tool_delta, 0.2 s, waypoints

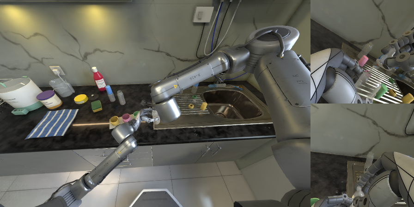R -4 424 411, -33 89 31, 32 -20 93, 11, tips 16 35 134, 26 62 136, 7 64 135, -11 45 65. L 2 513 414, 93 31 22, 23 -1 -97, 33, tips 14 -25 134, 25 -74 135, 7 -75 135, -10 -74 131. Camera 1470, 0 70 71, 100 0 0

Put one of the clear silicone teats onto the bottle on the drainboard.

R499500502500502500489t499505499i499498499m500497499r500500500 L500500500500500500485t502459483i497523492m500513496r500506498
